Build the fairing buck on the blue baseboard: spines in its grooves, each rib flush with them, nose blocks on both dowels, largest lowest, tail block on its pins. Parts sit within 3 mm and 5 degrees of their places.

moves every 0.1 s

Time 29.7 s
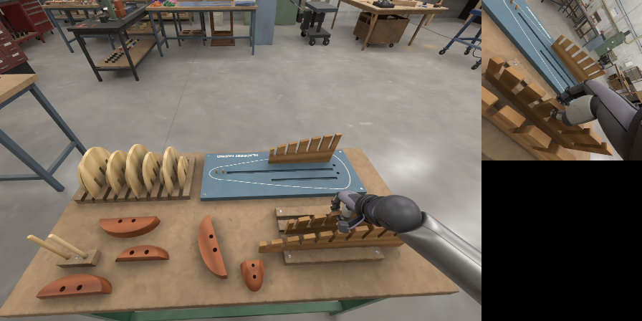C546 R568626318500600500495500600007t513529604i520548605m506548605r492534551e607583230

hold
Rr500500498
hold
R499494500
R499484500i499491497r500501498
R499474500
R498466500
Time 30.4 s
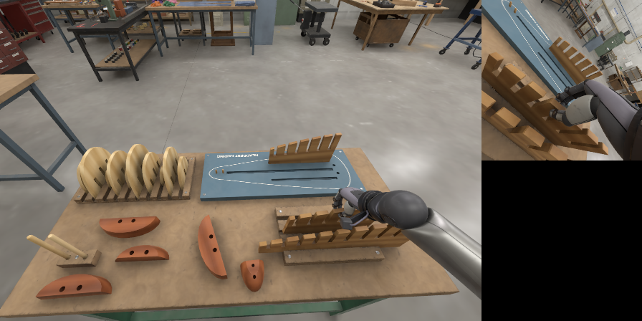C546 R568621318500600500495500600007t513529604i521548606m506549605r492535548e607583230

R497466509501500500500
R496472524502500499500r500501499
R495482541503500499500
R494491553504500499500
R493496560505500499500
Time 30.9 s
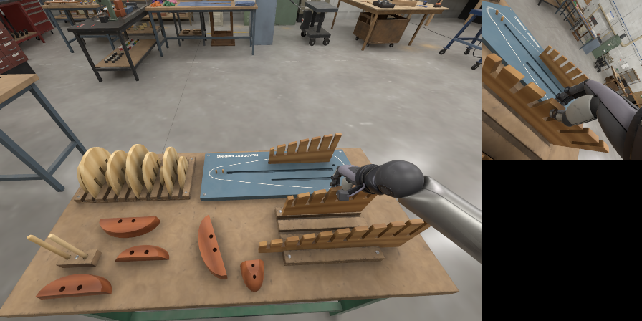C546 R567612332501600503495497600007t513529604i521548606m506549605r491536547e607574241

R492499561506501499500
R492499562506501499500
R492499561506500499500
R492501560506500499500
R493505556505500499500
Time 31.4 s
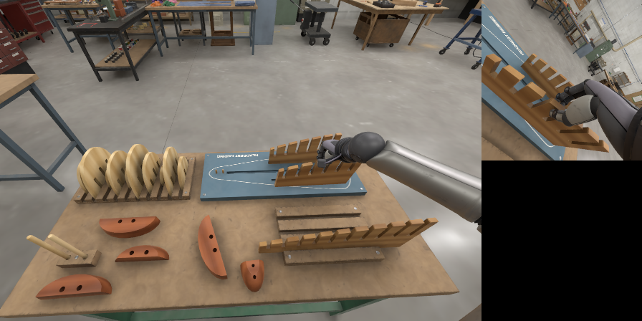C547 R564613359502599510495490599007t513529604i521548606m506549605r491536547e600561263

R494512544504500499500e480498536
R496520529503500499500e486505525
R498521514
R500514504
hold
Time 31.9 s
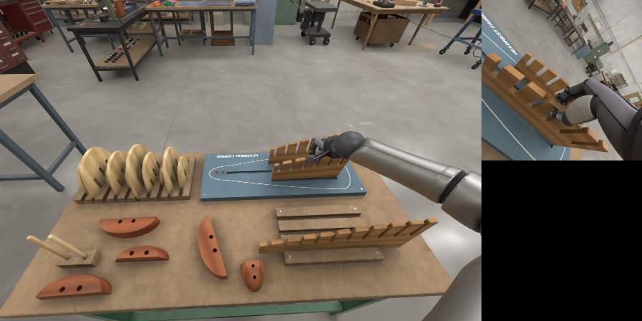C547 R563620369503599513495487599007t513529604i521548606m506549605r491536547e594562274

hold
hold
hold
hold
R499498498
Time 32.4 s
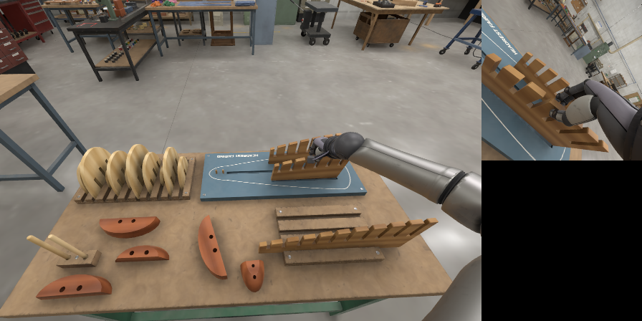C547 R563620369503599513495487599007t513529604i521548606m506549605r491536547e594562274

hold
hold
Rt503518494
hold
hold
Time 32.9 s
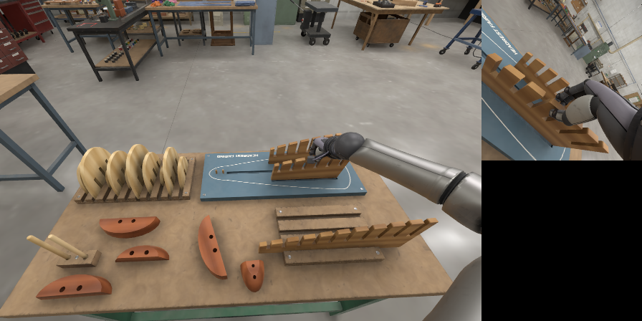C547 R563620369503599513495487599007t513529605i521548606m506549605r491536547e594562274

R498499499501501499500
R498499499503502499500
R498500499503503499500
R499501499503502499500
R499502499502502499500
